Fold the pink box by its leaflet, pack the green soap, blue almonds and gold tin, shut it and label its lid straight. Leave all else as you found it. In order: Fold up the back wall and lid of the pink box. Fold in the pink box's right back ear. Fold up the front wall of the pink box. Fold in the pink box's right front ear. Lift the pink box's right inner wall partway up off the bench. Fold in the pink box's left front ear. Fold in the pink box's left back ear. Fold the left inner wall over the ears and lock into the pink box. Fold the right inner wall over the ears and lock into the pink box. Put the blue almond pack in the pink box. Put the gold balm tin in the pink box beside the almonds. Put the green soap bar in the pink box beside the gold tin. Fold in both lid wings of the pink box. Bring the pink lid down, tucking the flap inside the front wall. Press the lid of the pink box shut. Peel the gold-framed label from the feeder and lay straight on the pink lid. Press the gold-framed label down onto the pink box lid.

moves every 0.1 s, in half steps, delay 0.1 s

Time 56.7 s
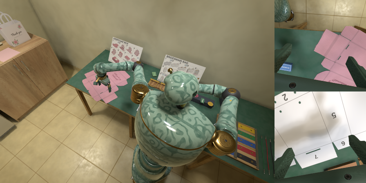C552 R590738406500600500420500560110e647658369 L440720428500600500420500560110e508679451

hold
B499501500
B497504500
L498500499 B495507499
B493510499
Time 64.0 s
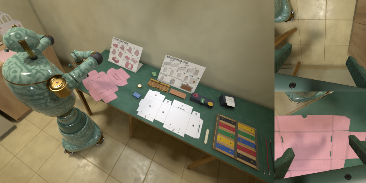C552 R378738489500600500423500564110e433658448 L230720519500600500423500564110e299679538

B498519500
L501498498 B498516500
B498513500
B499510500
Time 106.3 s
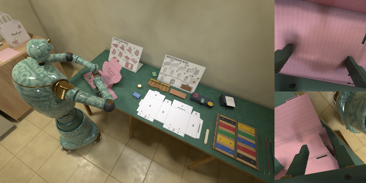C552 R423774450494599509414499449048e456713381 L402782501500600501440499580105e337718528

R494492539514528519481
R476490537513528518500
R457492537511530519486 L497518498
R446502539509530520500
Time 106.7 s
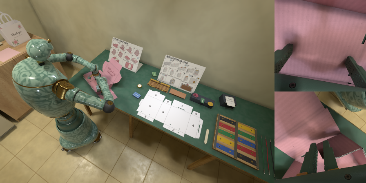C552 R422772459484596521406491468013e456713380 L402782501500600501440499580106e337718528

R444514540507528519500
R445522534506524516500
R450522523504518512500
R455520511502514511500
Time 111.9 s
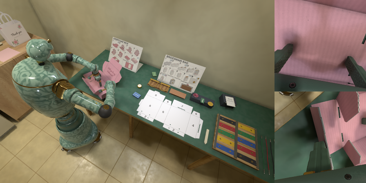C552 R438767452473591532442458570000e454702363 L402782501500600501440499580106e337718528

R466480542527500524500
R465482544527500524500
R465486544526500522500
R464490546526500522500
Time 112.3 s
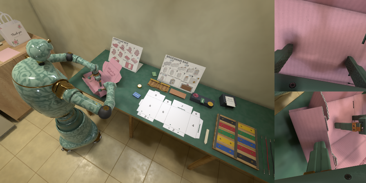C552 R430762461458576550452435559000e453704363 L402782501500600501440499580106e337718528

R465492544521500518500
R467494541516500512500
R469496537
R472492532497498498500e511508535
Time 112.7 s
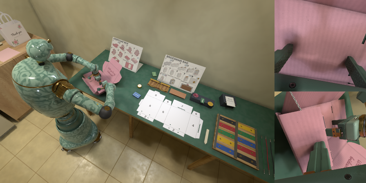C552 R423760470450561562461421547000e453710366 L402782501500600501440499580106e337718528

R476478527483498489500
R478466524474500481500
R480458523472500477500
R485460524473498476510 L497518498
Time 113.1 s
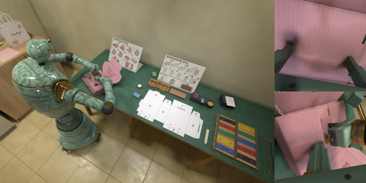C552 R417755476454570555455429554000e456709376 L402782501500600501440499580106e337718528

R489478517485482471507 L497506498498498499500
R495498508499464468500 L496488500497496498491
R495504504503454469506 L487458506497494498500
R494506506503452469511 L474432512497494498477
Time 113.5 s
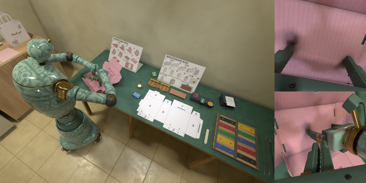C552 R415750480465584541434447553004e459707390 L402781501500600500439500579097e336717529

R493510507502454468500 L449428517493496496500
R494514506502452468514 L427432522492498495478
R494518506498450473500 L418440521492500495500
R493520503493450477514 L413452513493500496477
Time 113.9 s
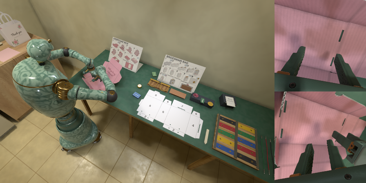C552 R413752481473591531409465523029e459706399 L392767504504600496436505577052e326709539

R493524503491450477500 L407474504493500496500
R493526503491450477514 L401492496492500495480
R493526503491450477500 L399506490492500495500
R495526504491448477514 L403512488493500496493
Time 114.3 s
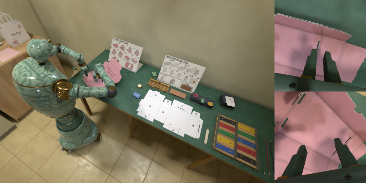C552 R412758482480597516403482486057e458706410 L372760505509599491437513576007e305706547

R497526505491448477500 L425510487494500498500e420516499
R497528505491450477509 L452508490496500500500e448512495
R497540505493456481500 L477504495
R498554503495466485500
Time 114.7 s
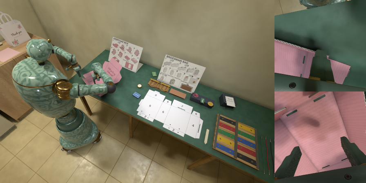C552 R411764483493600504414496450080e454707421 L356762503511598487437517576000e288709548

R499570502497482491500 L498500499
R500576500
R500564500500500500500
R500544500
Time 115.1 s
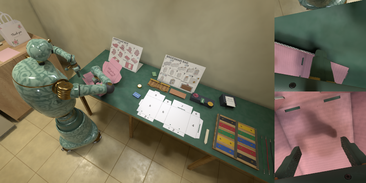C552 R411776484500600500423500436080e450715424 L355762503511598487437517576000e287708548

R498522499
hold
hold
hold
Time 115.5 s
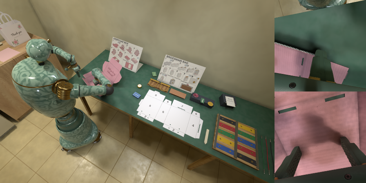C552 R411783484500600500423500436080e449718424 L354762503511598487437517576000e287708547

L500516500497500498500
L502534501496500495500
L506552506493500493500
L516558515489500491500
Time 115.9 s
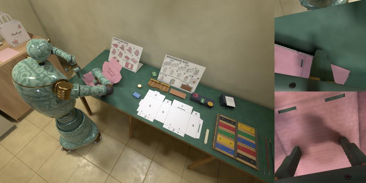C552 R411783484500600500423500436080e449718424 L355766503513598485437520575000e285711546

L543534537488500490500
L568504553489500488500
L579488544487500487500
L576484523486500489500
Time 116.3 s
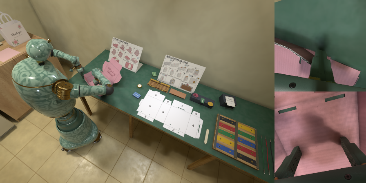C552 R411783484500600500423500436080e449718424 L363774510519595476440531574000e284716545

L567484495486498489500
L558490473488498490500
L549498453486498496500
L538506444483500504500
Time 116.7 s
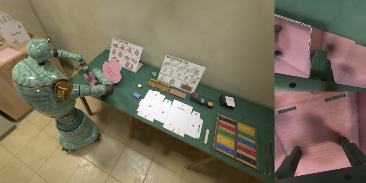C552 R411783484500600500423500436080e449718424 L378771510527590466442543569000e293719544

L528516442481500507500
L517522447483498508500
L505522456488498507500
L498516470492500505500
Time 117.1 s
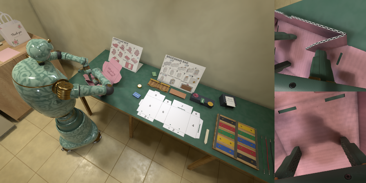C552 R411783484500600500423500436080e449718424 L384773499524587456440549564000e303723541

L513492509
L534468550500500500500
L535462579506500494500
L523470593506500490500
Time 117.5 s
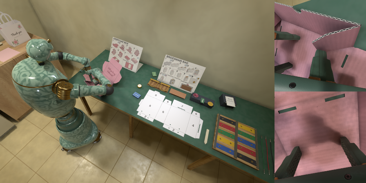C552 R411783484500600500423500436080e449718424 L387774497521585452439550561000e306722541

L503486602508500488500
L486498607509500487500
L478506609509500487500
L484510606510500488500
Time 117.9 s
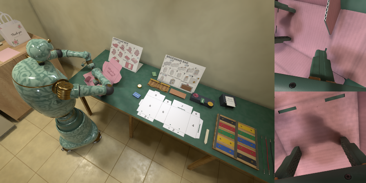C552 R411783484500600500423500436080e449718424 L389769521528586457443551564000e302719543

L509518596510498488500
L538526586509498487500
L560530574509500489500
L571530555509500489500
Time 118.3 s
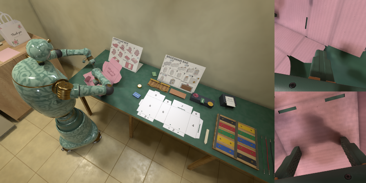C552 R411783484500600500423500436080e449718424 L391772543537585462448553567000e302720543

L571518505510498488500
L554506456508498488500
L505494437498500496500
L453484439488500504500
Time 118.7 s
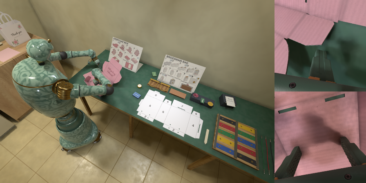C552 R411783484500600500423500436080e449718424 L405776545544583467453553570000e313722539

L439476439482502503500
L452472438481502497500
L481474433484502495500
L506482428490502494500
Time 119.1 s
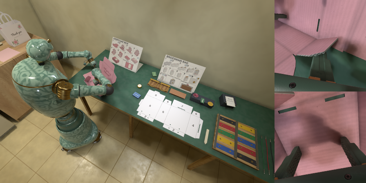C552 R411783484500600500423500436080e449718424 L395772533544579458453560565000e300724541

L530494431498502492500
L545506441506502490500
L551520454510500492500
L549528468512498496500
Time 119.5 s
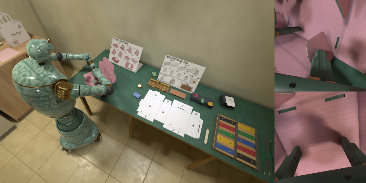C552 R411783484500600500423500436080e449718424 L399770520548576456457564564000e301727539

L541528484509498497500
L525518495506500494500
L489490488506500499500
L455460478507500504500
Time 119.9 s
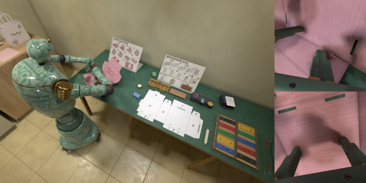C552 R411783484500600500423500436080e449718424 L408775514551577462459561568000e308730535

L437440479510498514500
L434434488514498523513
L433454516516498527500
L430480543517498530524
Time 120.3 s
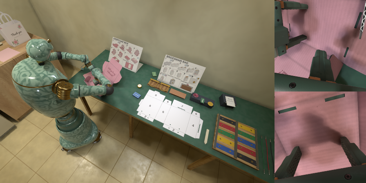C552 R411783484500600500423500436080e449718424 L398766510546583468455553572000e302722542

L427498565518498531500
L426508578519498529516
L426514586519496529500
L426518586517496530511
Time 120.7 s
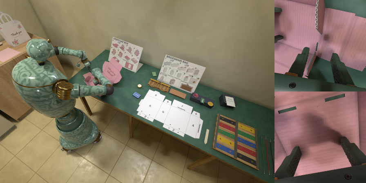C552 R411783484500600500423500436080e449718424 L383762520529594481444532576044e296711547

L428526582514498526500
L432532580515498521511
L435536579514498519500
L441540574511498516500
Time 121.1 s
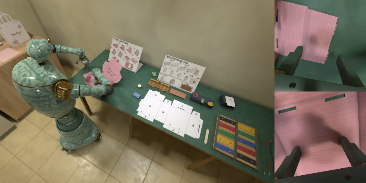C552 R411783484500600500423500436080e449718424 L365768540508600495438509578068e289707548

L458554551509498513500
L479562525
L495552508502500504500
L500534500
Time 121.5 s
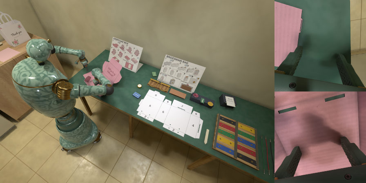C552 R411783484500600500423500436080e449718424 L356779552500600501436499577068e286711547

L501516498
L500506500500500500503
L500506500500500500503
L500506500500498500503
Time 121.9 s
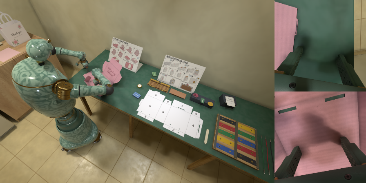C552 R411783484500600500423500436080e449718424 L356783552499600501437499577068e287713546

hold
hold
hold
R498512499 L504506493
L508504488
